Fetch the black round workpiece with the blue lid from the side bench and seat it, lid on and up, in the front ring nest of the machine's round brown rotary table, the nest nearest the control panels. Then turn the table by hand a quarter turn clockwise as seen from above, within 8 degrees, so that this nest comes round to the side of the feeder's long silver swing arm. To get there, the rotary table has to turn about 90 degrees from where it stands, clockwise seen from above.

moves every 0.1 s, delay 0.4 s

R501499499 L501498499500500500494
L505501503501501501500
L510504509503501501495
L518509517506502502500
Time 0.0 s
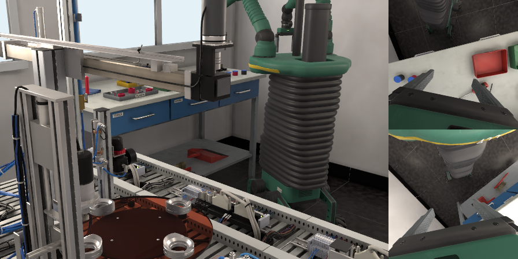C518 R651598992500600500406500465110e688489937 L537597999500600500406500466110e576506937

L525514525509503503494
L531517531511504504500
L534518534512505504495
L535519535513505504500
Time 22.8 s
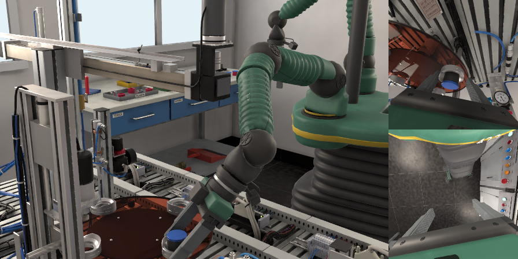C518 R578599683500600500446500416110e641489661 L487631447437577489518501402081e541545525

L535470516
L535475517500501500500
L529482516500501500500
L521487511
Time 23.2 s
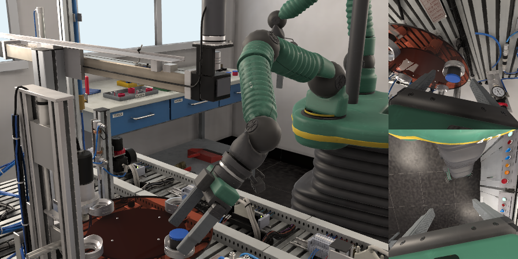C518 R578599683501600500446500416110e641489661 L491623451437577488519500402100e541536529

L511493506
L504497502
hold
hold
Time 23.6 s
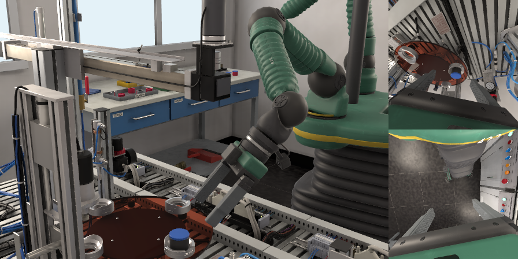C518 R578598683501600500446500416110e641489661 L503614457437576487519499402100e545524535

hold
hold
hold
hold
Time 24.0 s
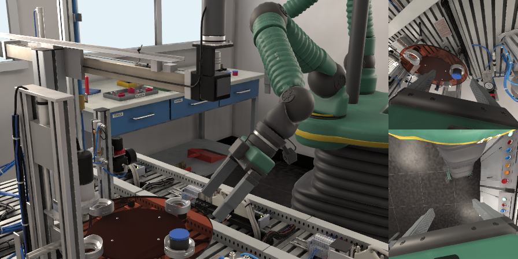C518 R578598683500600500446500416110e641489661 L507612459437577487519499402100e546522536

hold
hold
hold
hold
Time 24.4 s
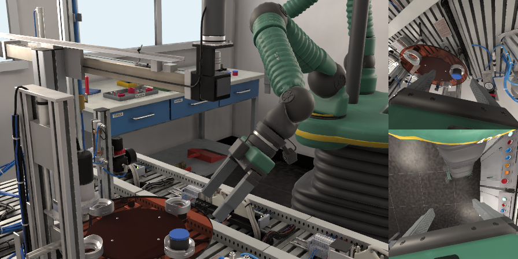C518 R578598683500600500446500416110e641489661 L507612459437577488519499402100e546522536

hold
hold
hold
hold
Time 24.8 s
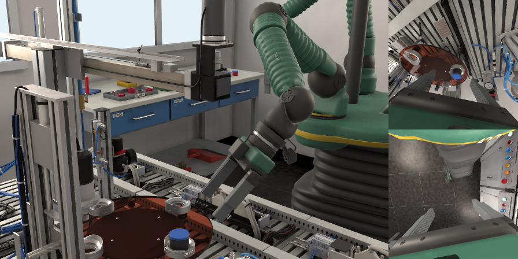C518 R578598683500600500446500416110e641489661 L507612459437577488519499402100e546522536

done
